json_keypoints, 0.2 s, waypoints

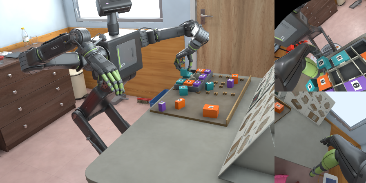R 377 -442 251, 0 0 -100, 100 0 0, 96, tips 15 -12 123, 21 106 124, 4 106 125, -13 107 122, -28 104 102. L 359 183 114, 1 0 -100, 99 13 1, 35, tips 15 -22 124, 24 -72 125, 7 -72 125, -10 -43 56, -22 -42 51. Camera 1075 -1122 658, -58 70 -41, 79 60 -10
{"right": {"points": [377.0, -442.0, 371.1, 318.9, -441.7, 251.2, 434.9, -441.6, 251.0], "thumb": [14.9, -12.0, 123.1], "index": [21.1, 105.6, 124.2], "middle": [3.9, 106.3, 125.3], "ring": [-12.5, 106.7, 121.6], "little": [-28.2, 104.4, 102.2]}, "left": {"points": [357.8, 183.0, 233.6, 386.1, 186.1, 113.8, 331.3, 179.0, 113.4], "thumb": [14.9, -22.0, 124.3], "index": [23.9, -72.2, 125.0], "middle": [6.5, -72.3, 124.9], "ring": [-10.0, -42.8, 55.8], "little": [-21.9, -41.9, 50.5]}}

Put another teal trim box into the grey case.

{"right": {"points": [377.3, -441.8, 371.1, 319.2, -441.2, 251.1, 435.2, -441.7, 251.0]}, "left": {"points": [354.7, 184.7, 231.2, 374.8, 186.6, 111.2, 334.4, 182.4, 111.2], "thumb": [15.9, -29.9, 122.9], "index": [23.2, -68.5, 124.6], "middle": [6.3, -70.2, 124.2], "ring": [-10.3, -42.3, 56.0], "little": [-21.4, -41.5, 50.7]}}
